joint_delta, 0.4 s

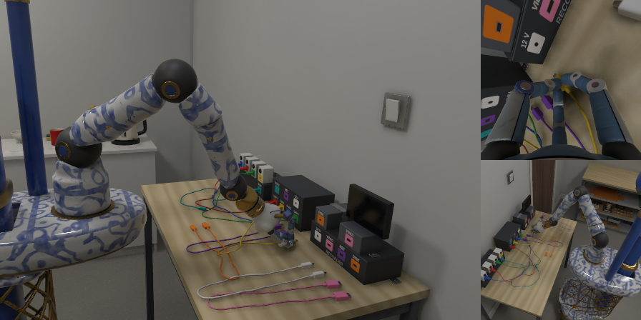R joints 46 51 28 116 -2 -24 149, 609 -170 22, 71 -5 -70, -70 3 -71, 6, tips 0 -7 142, 13 2 145, -13 2 144. Torso joints 512. Base. Camera 59 -1050 547, 38 88 -27, 92 -39 4

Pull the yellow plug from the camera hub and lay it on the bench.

R500500500500500501500506t500497500i503502499m497502499 B500500500
